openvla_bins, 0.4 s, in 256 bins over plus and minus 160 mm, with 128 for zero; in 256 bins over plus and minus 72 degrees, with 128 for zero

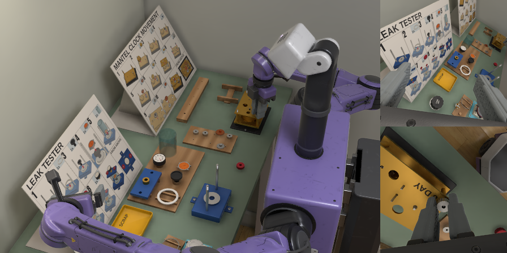R 231 -48 2149, -5 77 64, 54 56 -63, 18. L -263 163 1513, 2 -20 98, 98 -17 -6, 94. Base. Camera 1461, 0 -75 -66

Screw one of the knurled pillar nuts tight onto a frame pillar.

128 128 128 124 191 179 0 128 128 128 128 128 128 255 128 128 128
